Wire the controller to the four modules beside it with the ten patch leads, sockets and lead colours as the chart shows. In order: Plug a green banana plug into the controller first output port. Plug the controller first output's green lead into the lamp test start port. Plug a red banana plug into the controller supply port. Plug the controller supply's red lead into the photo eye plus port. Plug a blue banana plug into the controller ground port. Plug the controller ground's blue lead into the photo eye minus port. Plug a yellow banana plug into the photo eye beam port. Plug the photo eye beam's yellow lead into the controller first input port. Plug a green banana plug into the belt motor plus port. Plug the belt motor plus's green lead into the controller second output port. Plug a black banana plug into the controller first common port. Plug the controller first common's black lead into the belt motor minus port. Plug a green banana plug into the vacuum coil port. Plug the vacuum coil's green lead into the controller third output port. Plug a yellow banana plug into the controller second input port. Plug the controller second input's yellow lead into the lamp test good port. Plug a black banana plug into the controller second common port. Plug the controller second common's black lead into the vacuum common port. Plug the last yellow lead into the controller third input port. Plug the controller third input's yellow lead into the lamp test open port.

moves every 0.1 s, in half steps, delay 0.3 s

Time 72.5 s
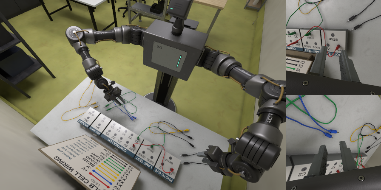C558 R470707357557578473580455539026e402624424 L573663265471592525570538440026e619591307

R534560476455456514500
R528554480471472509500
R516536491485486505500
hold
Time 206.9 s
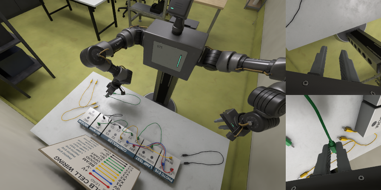C558 R432713379444580479464454419013e434610381 L598656303491596527450472582026e653582324

R456480438434546470500
R457486434434544464500e397546623
R457492434436542460500e384592654
R452496438436542458500e402608663
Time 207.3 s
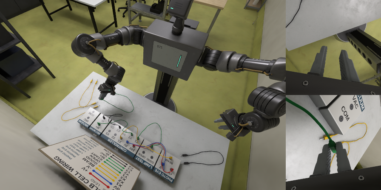C558 R423707367446575461433434466013e421607396 L598656303491596527450472582026e653582324

R449500442437540457500
R453502441438538455500
R459504441440534453500
R465512448446528455500
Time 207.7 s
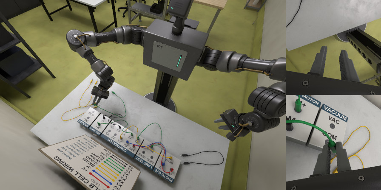C558 R414706354452568445414453517013e402624425 L598656303491596527450472582026e653582324

R470530458463518468500e497550533
R479542469480508484500e502536501
R491532482
R500516494498498499500
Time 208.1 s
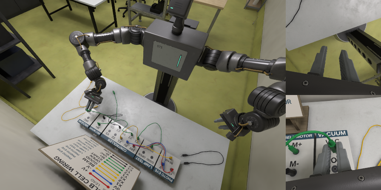C558 R405708343456559432414494550013e399637439 L598656303491596527450472582026e653582324

hold
hold
hold
hold
